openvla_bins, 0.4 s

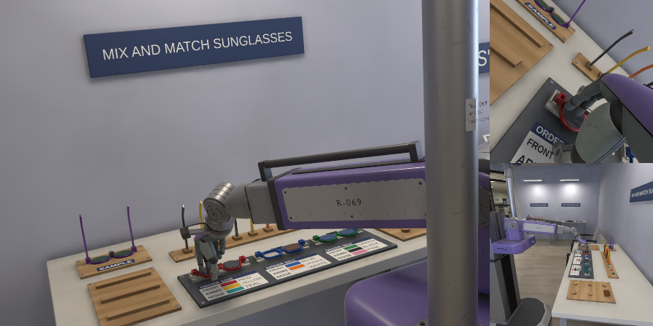R -85 256 1191, 9 96 25, -41 -19 89, 46, tips 15 17 122, 24 78 123, 6 78 122, -9 31 78, -18 32 70. Base. Camera 534, -10 -97 -22

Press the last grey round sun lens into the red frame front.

129 121 127 128 128 128 137 128 127 128 128 130 128 129 131 128 128 128 128 128 128 128 128 128 128
